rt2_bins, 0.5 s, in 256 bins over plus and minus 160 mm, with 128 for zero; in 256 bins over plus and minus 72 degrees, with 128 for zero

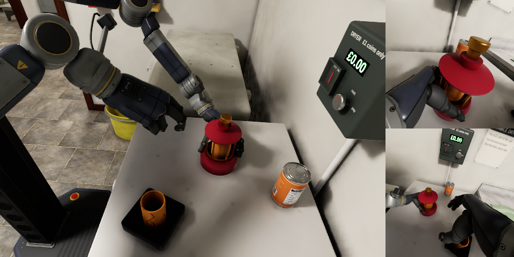R 490 -108 243, 12 36 -92, 97 -22 5, 70, tips 15 4 124, 24 89 126, 6 89 126, -10 40 66, -22 39 60. L 653 4 39, -3 -76 -64, -100 4 0, 96, tips 17 14 122, 21 -101 126, 5 -107 125, -12 -104 122, -28 -98 106. Base. Camera 565 -486 556, -1 75 -66, 100 5 5

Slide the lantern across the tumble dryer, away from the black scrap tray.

0 128 128 128 128 128 128 70 128 128 128 128 128 128 128 128 128 128 128 128 128 128 128 128 128 128 128 128 128 0 127 141 119 127 110 118 127 118 121 128 117 122 128 114 118 128 128 128
